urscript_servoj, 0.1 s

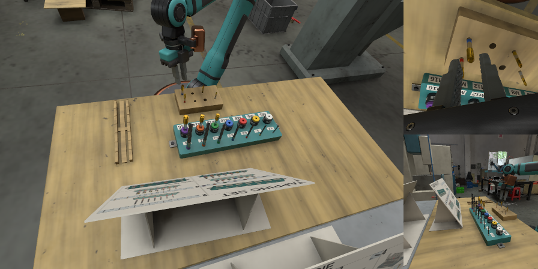R joints 65 -37 132 15 84 -87, 211 -187 108, 25 9 -97, -34 94 0, 23. Camera 751 -438 627, -46 33 -83, 45 89 11
servoj([1.1393, -0.6473, 2.2975, 0.2646, 1.4699, -1.5148])
rq_move(202)

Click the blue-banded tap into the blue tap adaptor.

servoj([1.1167, -0.6462, 2.3070, 0.2645, 1.4539, -1.4958])
